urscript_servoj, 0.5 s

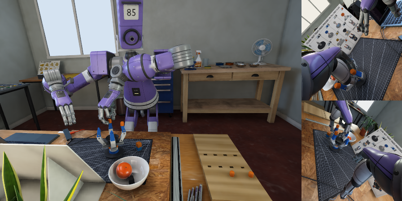R joints 41 61 6 129 81 -84 -8, 416 -258 171, 0 -1 -100, 70 71 -1, 96, tips 15 -12 123, 21 106 124, 4 106 125, -13 107 122. L joints 134 20 -103 125 60 -72 83, 420 -56 165, -2 7 -100, -87 49 6, 28, tips 15 -25 125, 24 -68 126, 6 -68 126, -10 -41 64. Torso joints 359. Base. Camera 1081 223 479, -94 -11 -32, -11 99 -4
servoj([0.7145, 1.0623, 0.1040, 2.2457, 1.4165, -1.4593, -0.1481]) # right
rq_move(0) # right
set_thumb([0.015, -0.012, 0.123]) # right
set_index([0.021, 0.106, 0.124]) # right
set_middle([0.004, 0.106, 0.125]) # right
set_ring([-0.013, 0.107, 0.122]) # right
servoj([2.3460, 0.3497, -1.7995, 2.1824, 1.0509, -1.2563, 1.4428]) # left
rq_move(182) # left
set_thumb([0.015, -0.025, 0.125]) # left
set_index([0.024, -0.068, 0.126]) # left
set_middle([0.006, -0.068, 0.126]) # left
set_ring([-0.010, -0.041, 0.064]) # left
set_torso([0.359])
set_base([0.000, 0.000, 0.0000])

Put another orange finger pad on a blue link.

servoj([2.3575, 0.3599, -1.7879, 2.1843, 1.0706, -1.2582, 1.4292]) # left
rq_move(181) # left
set_ring([-0.010, -0.041, 0.065]) # left
